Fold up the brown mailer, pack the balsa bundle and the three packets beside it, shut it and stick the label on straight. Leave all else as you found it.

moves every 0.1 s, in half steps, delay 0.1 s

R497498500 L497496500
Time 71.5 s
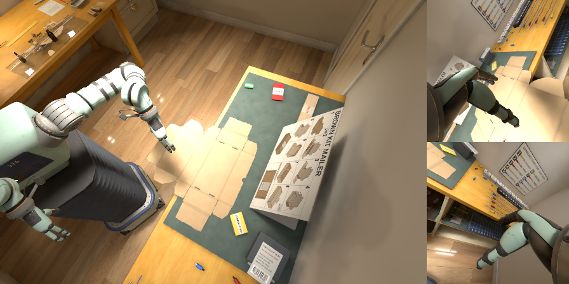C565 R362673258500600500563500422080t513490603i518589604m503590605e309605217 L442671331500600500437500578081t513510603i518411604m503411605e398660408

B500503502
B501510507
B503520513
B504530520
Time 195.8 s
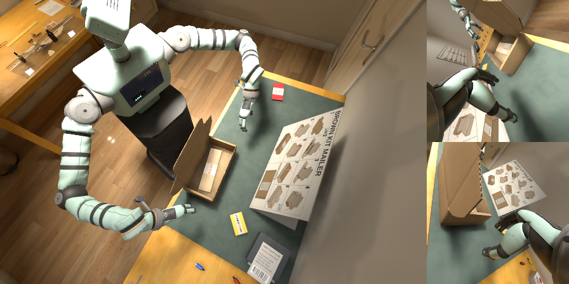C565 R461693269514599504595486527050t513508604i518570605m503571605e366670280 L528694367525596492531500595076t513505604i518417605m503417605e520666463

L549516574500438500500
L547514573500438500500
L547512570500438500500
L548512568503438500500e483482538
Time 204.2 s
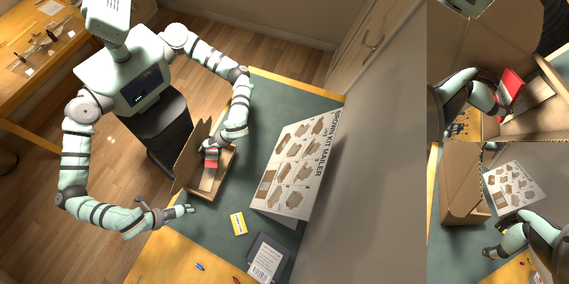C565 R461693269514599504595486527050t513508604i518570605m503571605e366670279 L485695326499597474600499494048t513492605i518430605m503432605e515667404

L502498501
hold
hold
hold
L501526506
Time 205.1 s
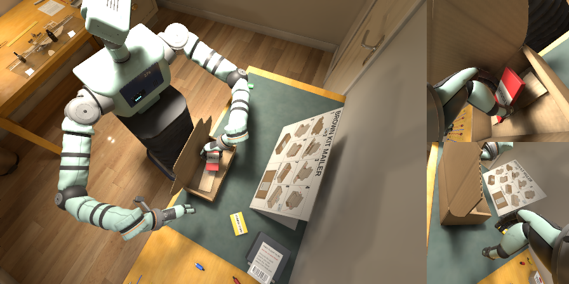C565 R461693269514599504595486527050t513508604i518570605m503571605e366670279 L486706326499597475600500494048t513492605i518430605m503432605e514673405

L499526504t502486499i498510499m501502500
L499516504
L499510502t501489499i499508499
L499506502t500497500i501502500m500501500
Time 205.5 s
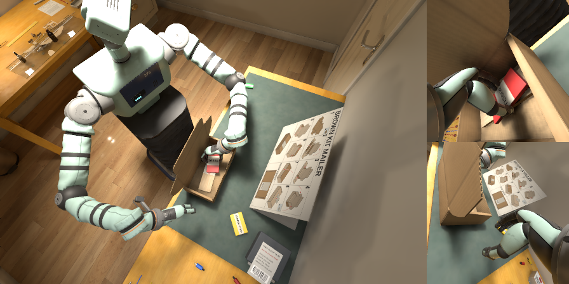C565 R461693269514599504595486527050t513508604i518570605m503571605e366670279 L486714327499597474600500494048t513492605i517430605m504432605e512677406

L500504503500500500500t499501500i501499500m499499500
L502504501t499501500i501498500m500498500
Lt500501500i501498500m500497501
Lt500502500i501497500m500496501
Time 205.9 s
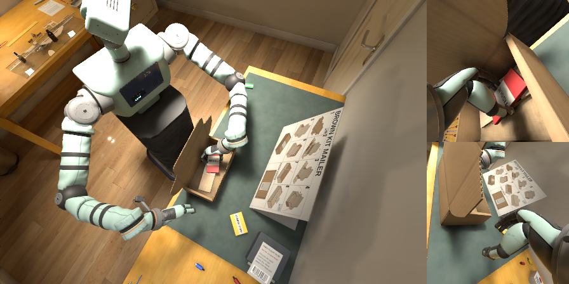C565 R461693269514599504595486527050t513508604i518570605m503571605e366670279 L486714327498597474600500494052t513494605i518428605m503432604e512678406

Lt500505500i500495500m500491501
Lt500507500i500494500m500489501
Lt500504500
Lm500497500
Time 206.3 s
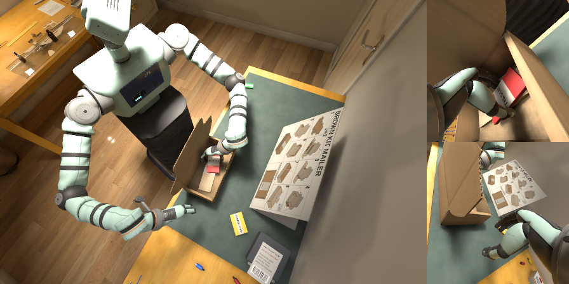C565 R461693269514599504595486527050t513508604i518570605m503571605e366670279 L486715326498597474600500494065t513500605i518423605m503422605e511678405

Li499499500
hold
hold
L500464503
L500432503
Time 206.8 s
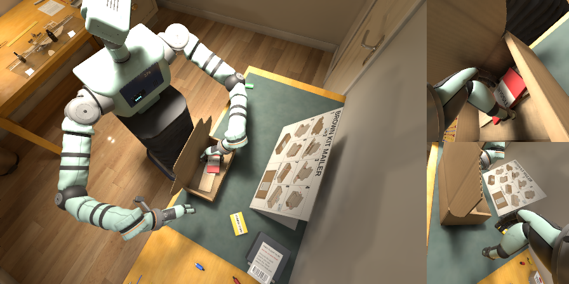C565 R461693269514599504595486527050t513508604i518570605m503571605e366670279 L486714326499597474600500494067t513500605i517421605m503421605e512676405

L508424499
L522428494
L545434487500498500500
L565444485500494500500
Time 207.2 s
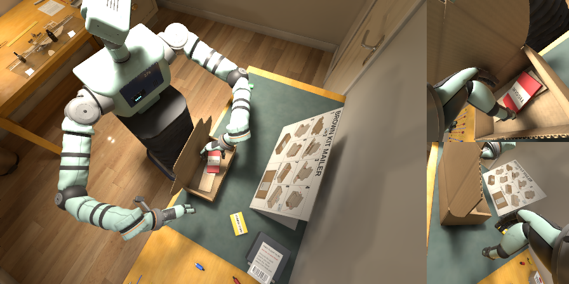C565 R461693269514599504595486527050t513508604i518570605m503571605e366670279 L490698325499597474600500494067t513500605i517421605m503421605e515666403

L577458509500490500500
L579472536500486500500
L563486552502470501500
L547496557503454502500
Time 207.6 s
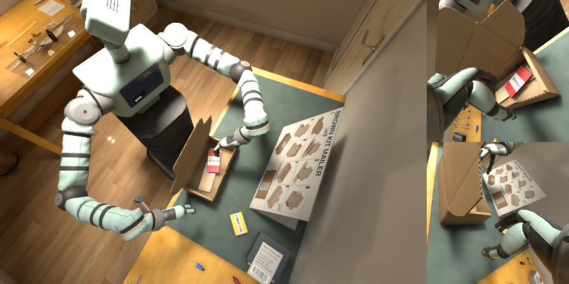C565 R461693269514599504595486527050t513508604i518570605m503571605e366670279 L507690328501597475600500505067t513500605i517421605m503421605e520662410

L539502564505450504500
L539506571505450504500
L541510578503448502500
L543512584503448502500
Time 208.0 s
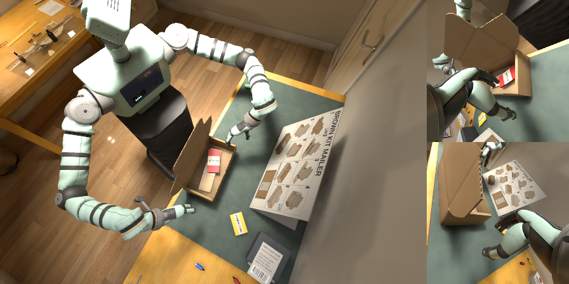C565 R461693269514599504595486527050t513508604i518570605m503571605e366670279 L516692343508598479590501543067t513500605i517421605m503421605e525664433

L544514590504450505500
L544514590504450505500e490500604
L541514588505450504500
L539514586505448504500
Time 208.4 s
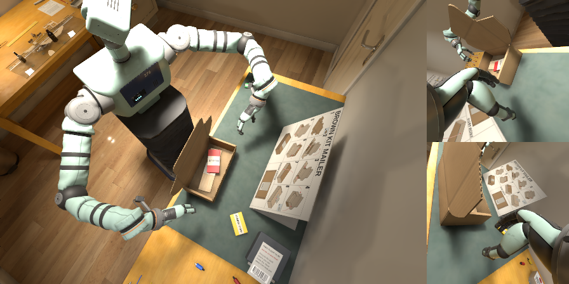C565 R461693269514599504595486527050t513508604i518570605m503571605e366670279 L526695363512598486566502575067t513500605i517421605m503421605e523663458

L535512585505448504500
L529510583505450504500
L523508581505448504500
L518508578502446504500
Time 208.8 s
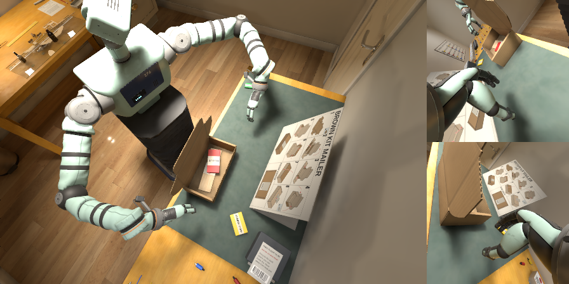C565 R461693269514599504595486527050t513508604i518570605m503571605e366670279 L534698382514599494531501595067t513500605i517421605m503421605e516653478

L513506571499444504500
L508504567499442504500
L504504564499442504500
L500504561496440505500
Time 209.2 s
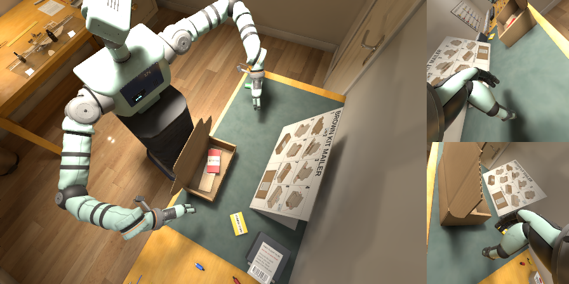C565 R461693269513599504595486527050t513508604i518570605m503571605e366670279 L537700398512599500487502599067t513500605i517421605m503421605e507634488

L496502560496440505500
L492500559496442505500
L489500560496442505500
L489500560496442505500
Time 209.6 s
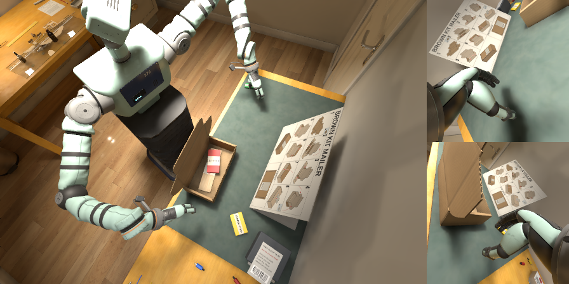C565 R461693269513599504595486527050t513508604i518570605m503571605e366670279 L536701411507600502445503583067t513500605i517421605m503421605e499612485

L490500561496440505500
L490502561496438505500
L491502557498440506500
L491506551499442504500
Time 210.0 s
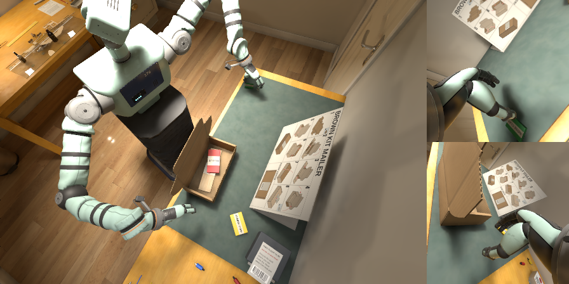C565 R461693269513599504595486527050t513508604i518570605m503571605e366670279 L534702424503600500414502550067t513500605i517421605m503421605e494607486

L492520539500458503500
L495532529499476502500
L496522518500488500500
L499506507
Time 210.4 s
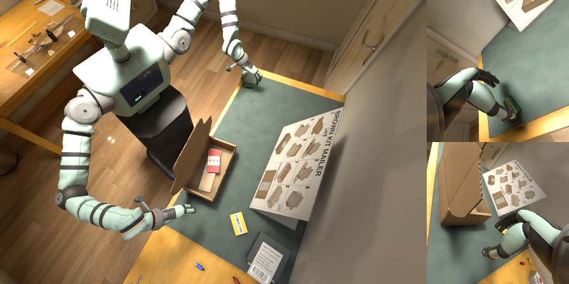C565 R461693269513599504595486527050t513508604i518570605m503571605e366670279 L533707432500600499403501525067t513500605i517421605m503421605e496609487

hold
L497496500
L499500502t500498500i500502500m501503500
L501518508500496500500t500497500i500503500m501502500
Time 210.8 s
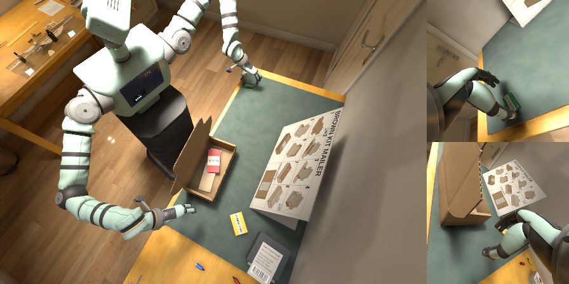C565 R461693269513599504595486527050t513508604i518570605m503571605e366670279 L533708432501600500403501524067t513500605i517421605m503421605e496610487

L503536515500494500500t500493500i500506500m500503500
L502536514500496500500t500497500i500503500m500503500
L500530510t500497500i500503500
L499522504t500501500i500499500
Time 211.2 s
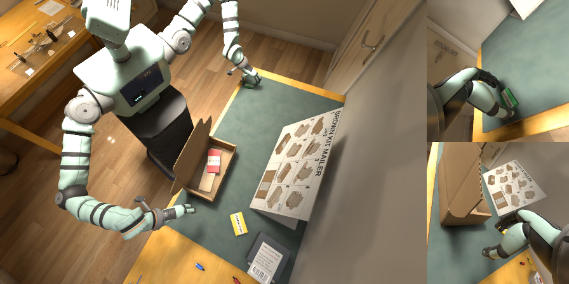C565 R461693269513599504595486527050t513508604i518570605m503571605e366670279 L533715435500600500402500522058t513495605i517426605m503425605e500617489

L497518500
L497510500
hold
hold
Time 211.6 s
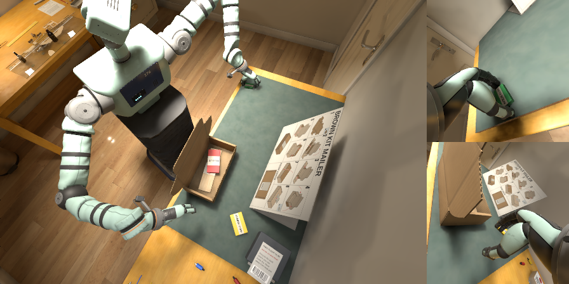C565 R461693269513599504595486527050t513508604i518570605m503571605e366670279 L533719435500600500402500522058t513496605i517425605m504425605e501620489

Lt500498500i500503500m500503500
Lt500496500i500506500m500505500
Lm500505500
Lt500496500i500505500m500505500
Lt500496500i500505500m500505500
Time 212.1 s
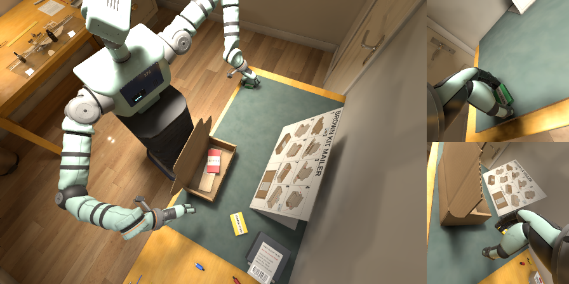C565 R461693269513599504595486527050t513508604i518570605m503571605e366670279 L533719435500600500402500522050t513493605i517431605m504430605e501620489

Li500505500m500505500
Lt499496500i500505500m500505500
Lt499501500i500505500m500505500
Lt500498500i500501500m499500500
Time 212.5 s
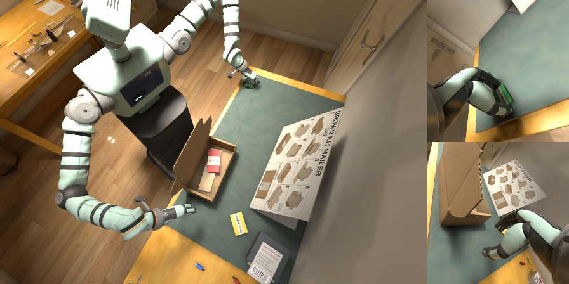C565 R461693269513599504595486527050t513508604i518570605m503571605e366670279 L533719435500600500402500521043t513491605i517435605m504435605e501620489

Lt501492499i500503499m500501499
Lt501485498i500505499m500501499
Lt501485498i500507499m500503499
Lt501486498i500510499m500506499
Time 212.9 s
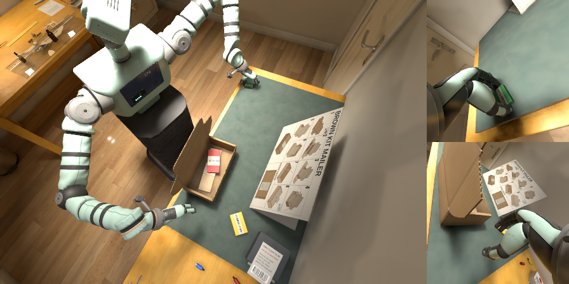C565 R461693269513599504595486527050t513508604i518570605m503571605e366670279 L533719435500600500402500521041t513489604i517436605m503435605e501620489

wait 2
Lt500486498
hold
L497496500
hold
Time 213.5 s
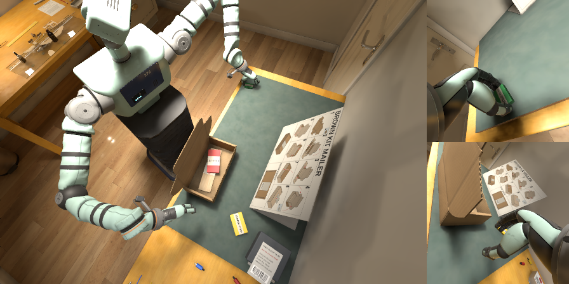C565 R461693269513599504595486527050t513508604i518570605m503571605e366670279 L533719435500600500402500521040t513489604i517436605m503436605e501620489

hold
L497466498
L496436489500502500500
L492444458500522500500
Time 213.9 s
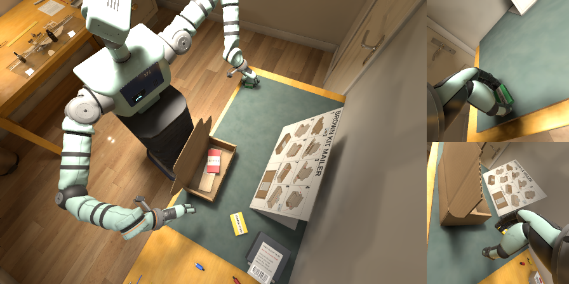C565 R461693269513599504595486527050t513508604i518570605m503571605e366670279 L533714434500600500402500522040t513489604i517436605m503436605e498613488

L490466429500544500500
L489478410500554500500
L486486401499558502500
L480488398499558502500
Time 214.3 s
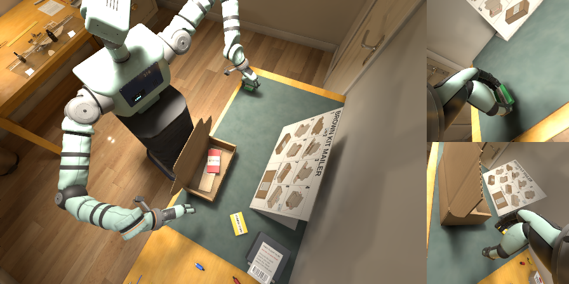C565 R461693269513599504595486527050t513508604i518570605m503571605e366670279 L531707418500600501415500552040t513489604i517436605m503436605e502620488

L473486401497558500500
L465482405497556500500
L456480410498554499500
L447482415498548499500
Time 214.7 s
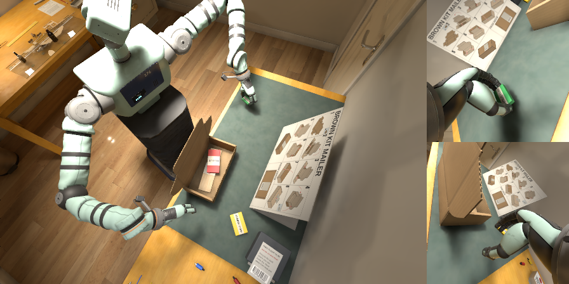C565 R461693269513599504595486527050t513508604i518570605m503571605e366670279 L525704396500600501444500583040t513489604i517436605m503436605e511637485

L437480421499544502500
L432478424499542502500
L428478426498542499500
L431480426500542500500
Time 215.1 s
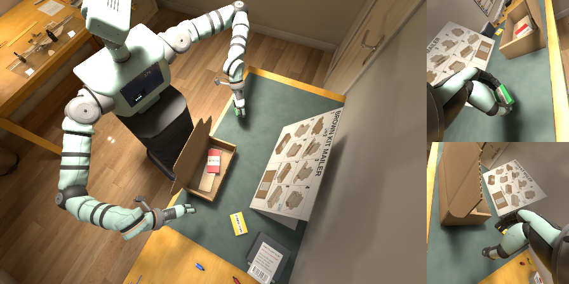C565 R461693269513599504595486527050t513508604i518570605m503571605e366670279 L512700378500600500476500597040t513489604i517436605m503436605e519651471

L436480422499542502500
L443482420499548502500
L450486421500556500500
L457488418499560502500
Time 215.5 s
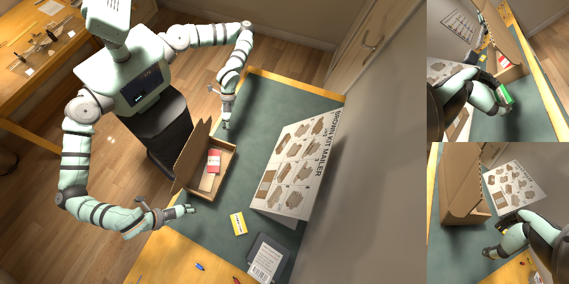C565 R461693269513599504595486527050t513508604i518570605m503571605e366670279 L498697360500600501512499599040t513489604i517436605m503436605e525659450

L462490415497560500500
L468492411497560500500
L470494411500562500500
L473494411500562500500
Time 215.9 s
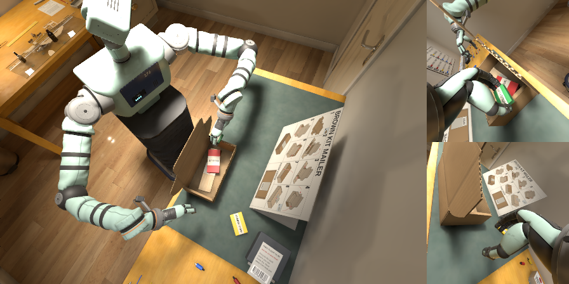C565 R461693269513599504595486527050t513508604i518570605m503571605e366670279 L490696341500600501556499583040t513489604i517436605m503436605e524662424

L474494416497556500500
L483494451496534499500
L494496488
L501496506498500499500
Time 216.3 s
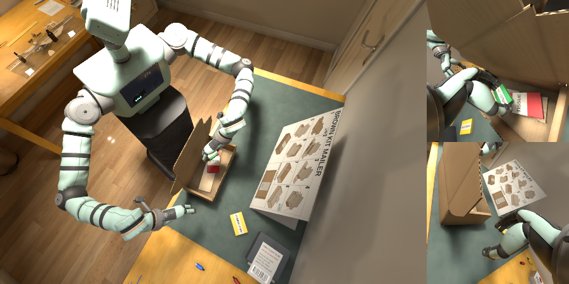C565 R461693268514599504595486527050t513508604i518570605m503571605e366670279 L486695326500600500581500559040t513489604i517436605m503436605e519663408

L502496507
L500500503
L500522500
L500546500
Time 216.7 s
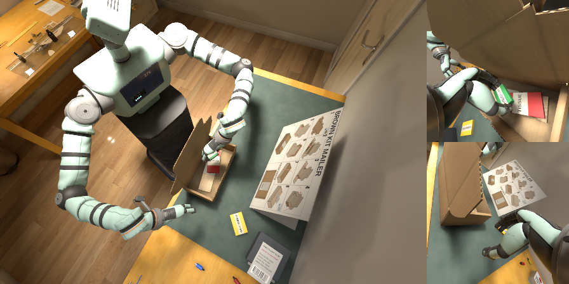C565 R461693269514599504595486527050t513508604i518570605m503571605e366670279 L486696326500600500580500559040t513489604i517436605m503436605e519664409

L502556501
L500554503
L499540504
L500524503
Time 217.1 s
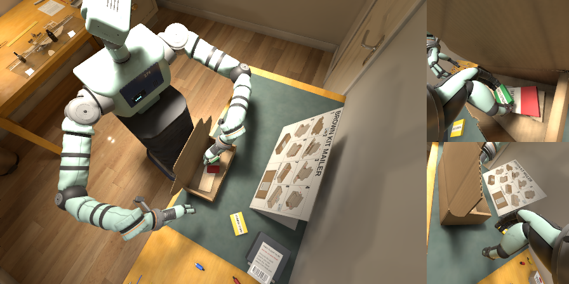C565 R461693269514599504595486527050t513508604i518570605m503571605e366670279 L486708326500600500580500560040t513489604i517436605m503436605e517671409

L500514503
L499510502t501489499i500508499m501504499
L499506502t500496500i500503500m500501500
Lt500501500i500499500m500499500
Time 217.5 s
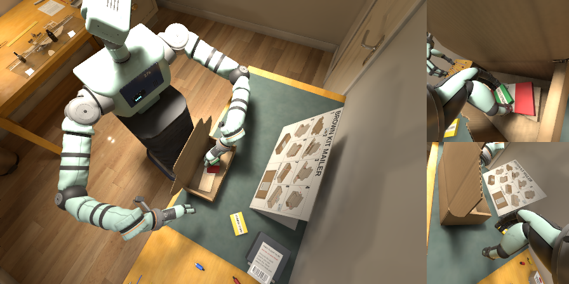C565 R461693269514599504595486527050t513508604i518570605m503571605e366670279 L486712326500600500580500560041t513489604i518436605m504436605e516673410

Lt500501500
Lt500501500i500498500m500498500
Lt500502500i500497500m500497500
Lt500505500i500492500m500494500
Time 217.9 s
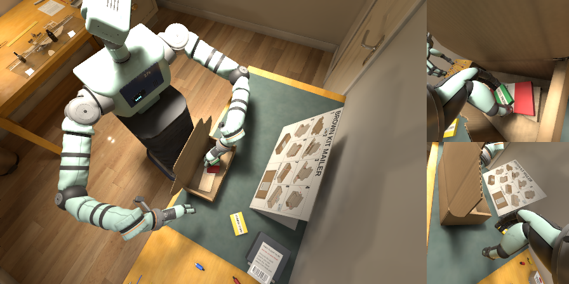C565 R461693269514599504595486527050t513508604i518570605m503571605e366670279 L486712326500600500580500560045t513491605i518434606m503433605e516673410

Lt500506500i500491500m500493500
Lt500503500i500494500
hold
hold
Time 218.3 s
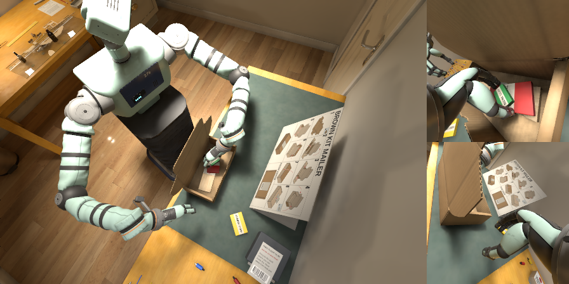C565 R461693269514599504595486527050t513508604i518570605m503571605e366670279 L486712326500600500580500560057t513496605i518426606m503426605e516673410

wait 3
L499496504
hold
hold
L500498503
hold
L500492503
L500464503
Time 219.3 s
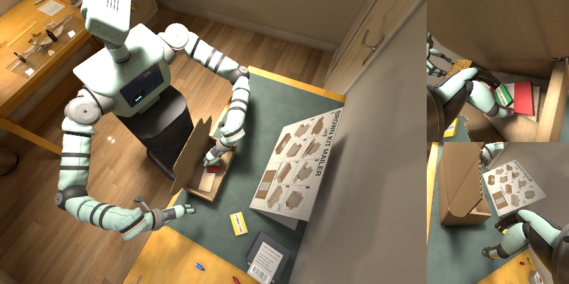C565 R461693269514599504595486527050t513508604i518570605m503571605e366670279 L486712326500600500580500560057t513496605i518426606m503426605e516673410

L500436503t500497500i500501500m500503500
L504430508500498500500t500491500i500507500m500508500
L512436520500494500500t500488500i500510500m500512500
L532452540500476500500t500489500i500510500m500510500
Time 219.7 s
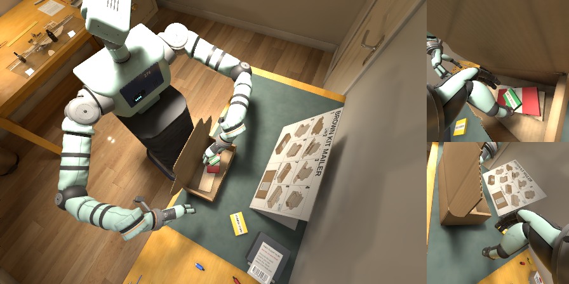C565 R461693269514599504595486527050t513508604i518570605m503571605e366670279 L487700327500600500579500561048t513491605i518429606m503431605e520664411

L552468561500458500500t500497500i500505500m500505500
L562476574500452500500t500497500i500505500m500502500
L562480576502452501500m500501500
L563480575500452503500t500493499i500506499m500503500
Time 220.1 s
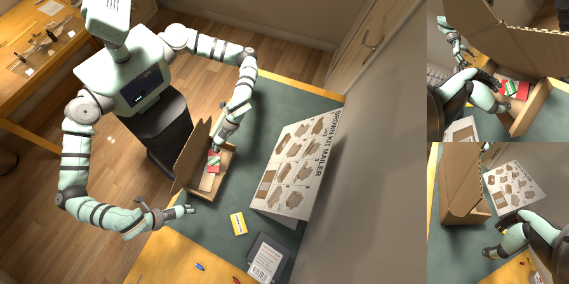C565 R461693269514599504595486527050t513508604i518570605m503571605e366670279 L499693340501600500557500582033t513484605i518438606m503439605e526659432

L563482575500452500500t500499500i500502500m500501500
L563482575500452500500i500499500
L559482571502454501500i500498500m500499500
L535488543502472501500
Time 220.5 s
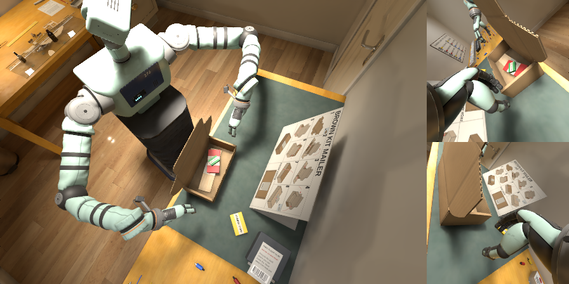C565 R461693269514599504595486527050t513508604i518570605m503571605e366670279 L513689357500600499523501597029t513481605i518440605m503440605e525652454

L510496513
hold
L498498499
hold
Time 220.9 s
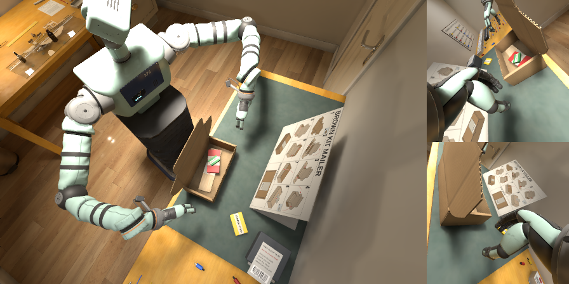C565 R461693269513599504595486527050t513508604i518570605m503571605e366670279 L516689360500600500515500599030t513482605i518439605m503439605e525651456

hold
B500498504
B500491514
B501482528
